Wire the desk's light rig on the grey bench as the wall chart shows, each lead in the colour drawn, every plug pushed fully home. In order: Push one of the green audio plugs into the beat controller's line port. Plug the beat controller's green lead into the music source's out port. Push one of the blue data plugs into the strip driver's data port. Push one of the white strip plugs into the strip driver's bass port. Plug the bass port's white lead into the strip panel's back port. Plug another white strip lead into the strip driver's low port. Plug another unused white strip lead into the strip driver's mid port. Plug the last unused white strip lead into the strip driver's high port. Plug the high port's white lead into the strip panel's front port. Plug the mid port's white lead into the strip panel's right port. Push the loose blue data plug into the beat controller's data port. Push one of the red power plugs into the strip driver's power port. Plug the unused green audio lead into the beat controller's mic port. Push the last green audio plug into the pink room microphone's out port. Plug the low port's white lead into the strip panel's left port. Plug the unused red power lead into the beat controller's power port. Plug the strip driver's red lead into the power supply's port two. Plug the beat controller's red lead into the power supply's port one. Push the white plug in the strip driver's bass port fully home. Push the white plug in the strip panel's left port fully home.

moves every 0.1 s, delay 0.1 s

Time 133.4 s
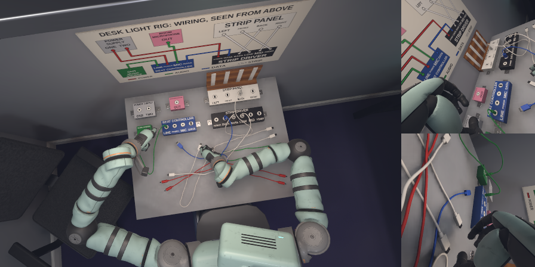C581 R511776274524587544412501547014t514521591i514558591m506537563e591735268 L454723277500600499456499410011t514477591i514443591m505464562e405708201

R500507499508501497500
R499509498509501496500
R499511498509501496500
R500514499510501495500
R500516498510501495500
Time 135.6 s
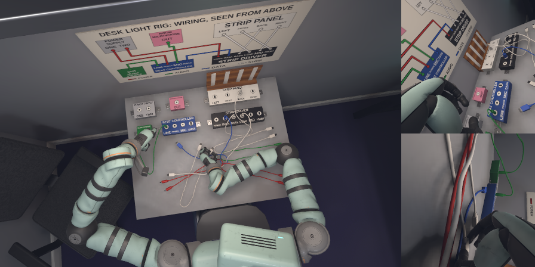C581 R510786274534572560413500550005t514525591i515549592m506537562e583742266 L454723277500600499456499410011t514477591i514443591m505464562e405708202

Rm500500497
Rm500500497
Rt501511495
R501500499m500500497
hold
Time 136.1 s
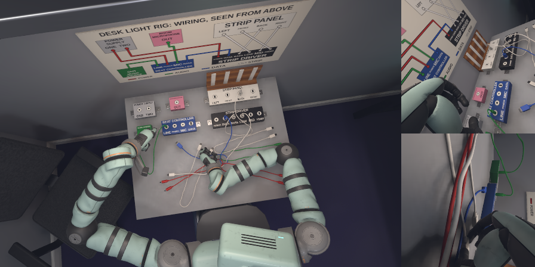C581 R510786274534572560413500550004t514526590i516549592m506537558e583742266 L454723277500600499456499410011t514477591i514443591m505464562e405708202

R501499499t502512494i502488493m500500498
R501493499t502515493i502486492m500500498
R502483500499500500500t502515492i503486491m500500498 L501498499501500500500
R505470504495503503500t502511495i502489494m500500498
R509460508491506506500t501510496i501491495m500501498 L502498498500499500500
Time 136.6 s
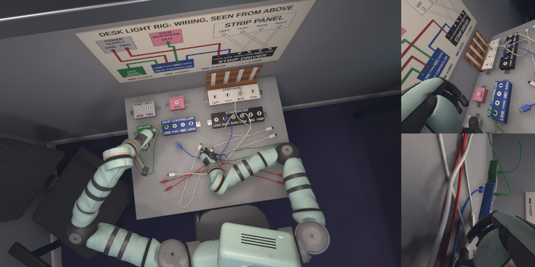C581 R510783275534573560413500549004t514526591i516549592m506537554e583741266 L454723277500600500456500410011t514477591i514443591m505464562e405708201

R514460513489508507500t501508496i501492496 L506499499500496500500
R518465518488509508500t501510496i501491495e525478505 L513501500500491500500
R522470522487509509500t501511495i502489494 L528505501500486500500
R524474525488509510500t502513494i503488493 L541507502500483500500
R527477527488510511500t502514493i503487492 L549509502501483500500
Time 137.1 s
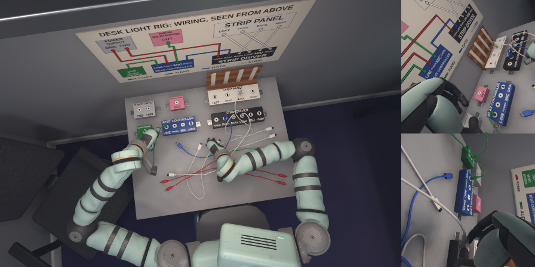C581 R518764282530588538421500561004t514526591i515548592m506538552e596730269 L460724277500600499468500405011t514477591i514443591m505464562e406707205

R528480529489509511500t502513493i503488492 L552511502501484500500
R528482529490509511500t501511495i502489494 L553512502500484500500
R529484529490509511500t501510495i502490494 L553512501500484499500
R529486529490509511500t500507496i501493496 L552513501501485499500
R528488528490509512500 L551513502501485500500
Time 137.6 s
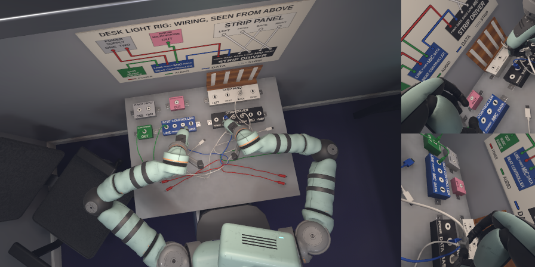C581 R532755298515598513433500574004t515526591i515548592m506538552e614727266 L488732279500600499499499400011t514477591i514443591m505464562e420703226

R528490527491509513500 L551515502500485500500e550491537
R528493526492509513500 L550517501500485499500e552494532
R526495525492509513500t501508497 L549518501501485499500e555495527
R524496523492509513500 L548520501501485499500
R523499520493509513500 L545525501500485499500
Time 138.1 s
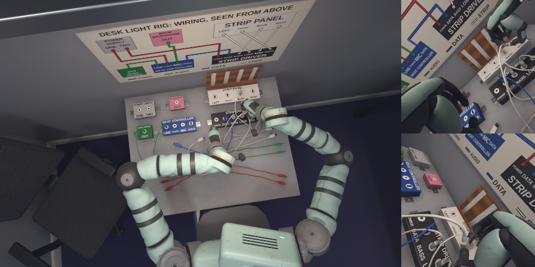C581 R547751313491599495447500585004t514526590i515548592m506538552e626728261 L516741281499600500527500404011t514477591i514443591m505464562e448697245

R520501517494509513500 L540528501500485499500
R518504514494509514500 L527526500501490499500
R515506511494509514500 L513520499501495499500
R510509507495509514500 L504511499
R506512502495509514500 L500503499500499499500
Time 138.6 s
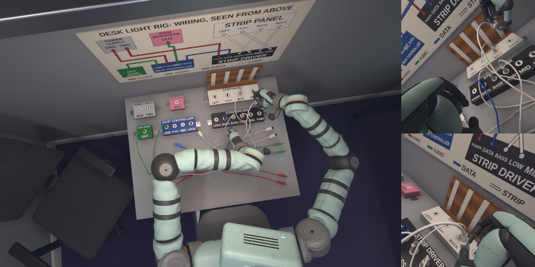C581 R557753322464592485462500592004t514526590i515548592m506538552e632733257 L534755282499600500547501412011t514477591i514443591m505464562e472698251

R503516496495509515500
R500519492496509515500
R497522489497509515500
R495524487497509514500e504532481
R495522489498506510500e501527485
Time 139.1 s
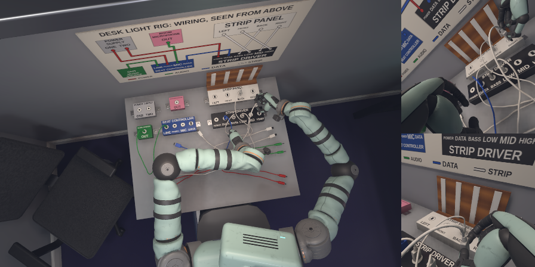C581 R558762320437577487479500598004t514526590i515548592m506538552e638745248 L534756282500600500548500412011t514477591i514443591m505464562e472699251

R495517492499503506500
R497509495
hold
hold
R499498499
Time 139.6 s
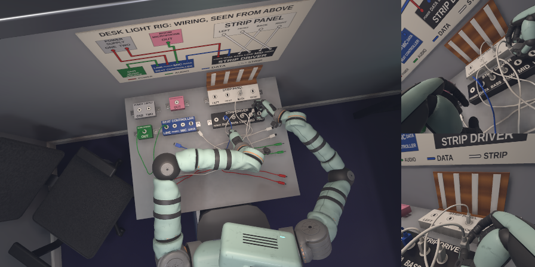C581 R556770317429569489485500599004t514526590i515548592m506538552e639753243 L534756282500600500548500412011t514477591i514443591m505464562e472699251

hold
hold
R498498499
L499498499
R498498499
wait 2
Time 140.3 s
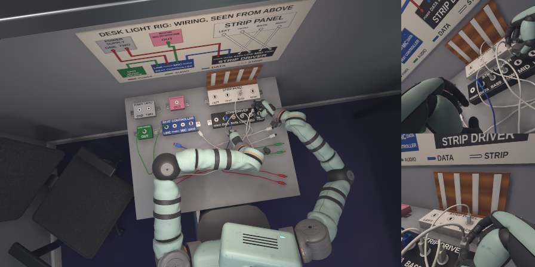C581 R556770317429570489485500599004t514526590i515548592m506538552e638753244 L534756282500600500548500412011t514477591i514443591m505464562e472699251

hold
R499502497500502502500
R499505495500504504500
R500506494500504504500
R500506495501503503500
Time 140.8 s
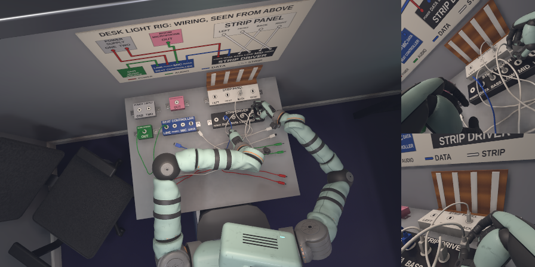C581 R555772316426567492488499599004t514526590i515549592m506538552e639755242 L534756282500600500548500412011t514477591i514443591m505464562e472699251

R499505497
R498504498
R499504499
R499503499
R499502498
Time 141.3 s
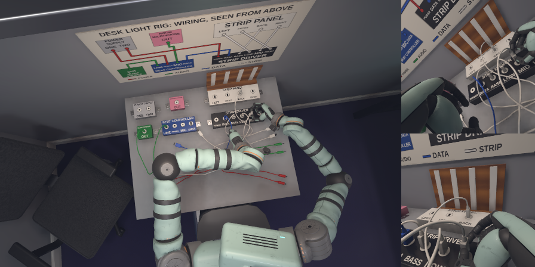C581 R555775316425565494490498600004t514526591i515549592m506538552e639758239 L534756282500600500548500412011t514477591i514443591m505464562e472699251

Rt501509496i502491495
Rt501510495i502490494
Rt501512495i502488493
R499500499500500499500t501515493i503486491
R499499499500500492500t502518490i503483488
